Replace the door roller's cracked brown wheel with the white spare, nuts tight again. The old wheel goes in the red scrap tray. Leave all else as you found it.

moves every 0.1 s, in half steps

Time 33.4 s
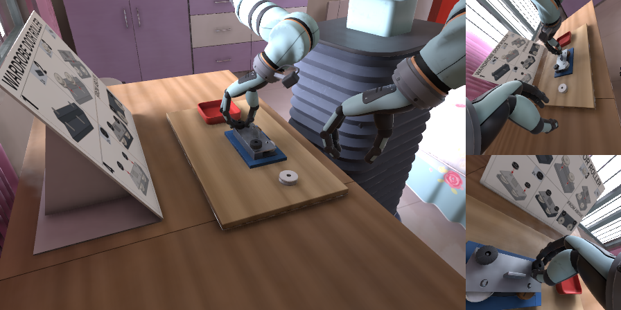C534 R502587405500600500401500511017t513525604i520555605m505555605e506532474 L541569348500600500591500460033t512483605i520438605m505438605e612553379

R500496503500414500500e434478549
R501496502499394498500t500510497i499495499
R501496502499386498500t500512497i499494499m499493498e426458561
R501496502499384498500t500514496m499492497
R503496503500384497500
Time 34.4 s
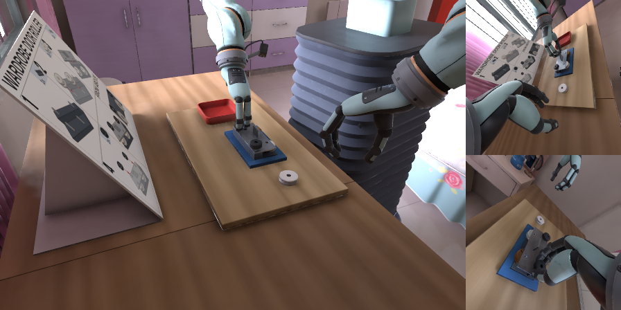C534 R502587405500600501519501402015t512526604i520553605m504555605e481505489 L541569348500600500591500460033t512483605i520438605m505438605e612554379

R499494498499442498500e509544508
R501496502499442498500
R501496502499458498500
Rt498513495i499496499
R503496500500496500500t497511496i499497499m501494498
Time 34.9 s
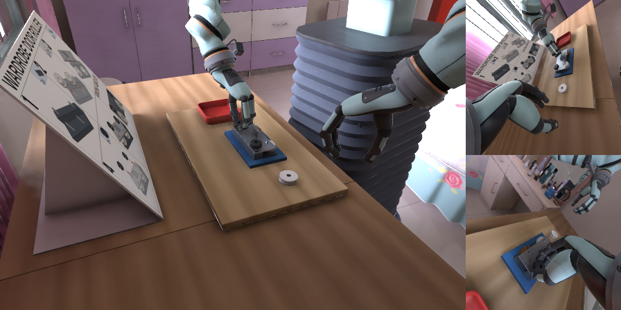C534 R501587405500600500556500417016t514525604i520553605m504554605e484514490 L541569348500600500591500460033t512483605i520438605m505438605e612553379

Rt497513496
Rt498512496
Rt500506499i500499500m500497499
R501496502500502500500t501500500i500501500m499500500
R501494502500520500500t501499500m499501500
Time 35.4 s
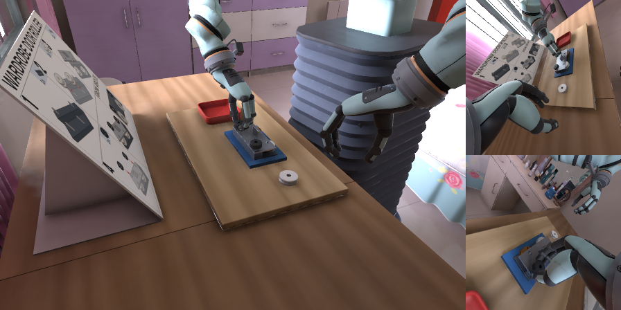C534 R502587405500600500556500417018t513524604i520553605m505554605e484514490 L541569348500600500591500460033t512483605i520438605m505438605e612553379

R501494502500542500500t500499500i500502500m499502500
R501494502500556500500t500499500i500503500m500502500
R504496505500560500500t500497500i500504500m500504500e494468492
R507496505500562500500i500504500e496532521
R503496503500568500500m500503500e504570530
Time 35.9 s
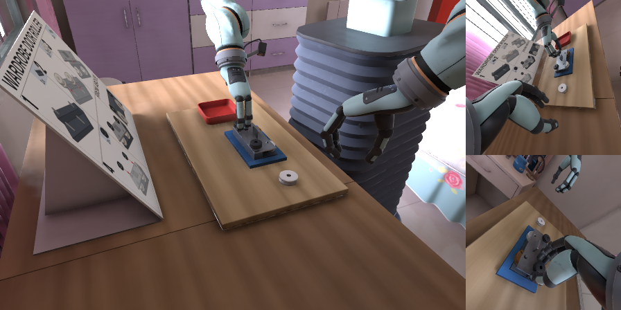C534 R503586405500600501509501400025t513520604i520558605m504558605e481509491 L541569348500600500591500460033t512483605i520438605m505438605e612554379

R497496503498586501500t500498500
R497498500498606501500i500501501m501501500
R499496498498616501500i500501501m501501500
R500496500500618503500i500501500e559554452
R500498503501618504500
